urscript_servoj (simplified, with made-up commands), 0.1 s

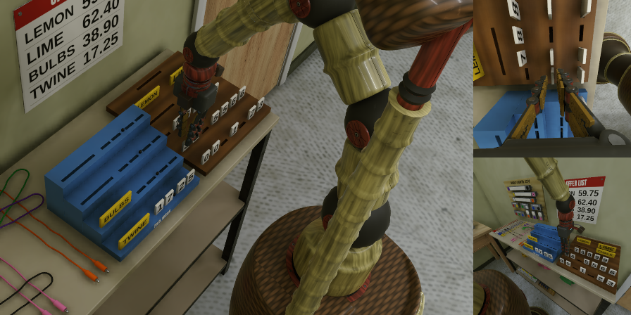R joints 4 10 36 101 0 32 -107, 524 -30 76, 1 0 -100, -97 -22 -1, 18. Torso joints 262. Camera -227 766 1302, 39 -52 -76, -66 -73 17
servoj([0.0655, 0.1721, 0.6291, 1.7615, 0.0082, 0.5669, -1.8683])
rq_move(220)
set_torso([0.262])

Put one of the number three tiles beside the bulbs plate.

servoj([0.0616, 0.2074, 0.6477, 1.7480, -0.0066, 0.5348, -1.8519])
rq_move(255)
